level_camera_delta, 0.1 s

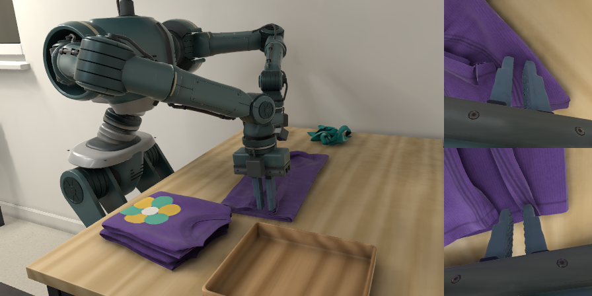R 80 375 748, 9 100 -4, 89 -10 -44, 14. L 134 373 1078, 0 100 -9, -5 9 99, 13. Base. Camera 1203, -1 31 95, 100 4 0

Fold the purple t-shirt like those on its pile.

R493500504503500506500 L494500506508500500500 B500500500
